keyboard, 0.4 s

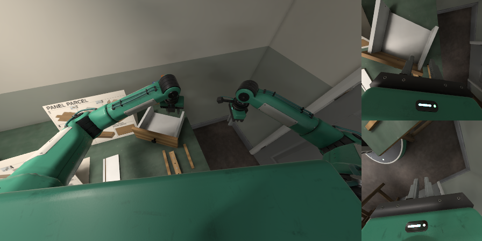R 270 546 365, 1 100 -4, 6 4 100, 16. L -40 517 412, 1 98 19, 100 0 -6, 42. Base. Head -6 55. Camera 751, 0 83 56, 100 0 0

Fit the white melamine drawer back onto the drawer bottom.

R> d1 f1 L> d1 B -23 -99 10.2
